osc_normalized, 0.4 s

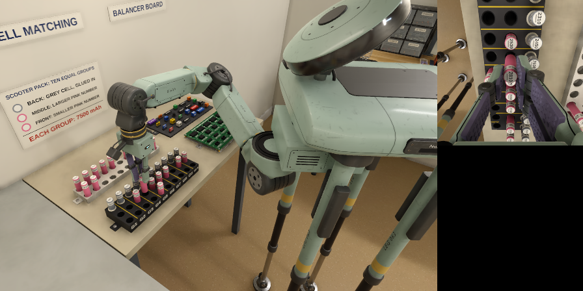R 602 23 110, -1 0 -100, 85 -53 -1, 16. Base. Camera 390 609 668, -1 -80 -60, -100 -2 4

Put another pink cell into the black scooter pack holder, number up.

[-0.001, 0.002, -0.033, 0.000, 0.000, 0.000, 0.82, 0.000, 0.000, 0.000]
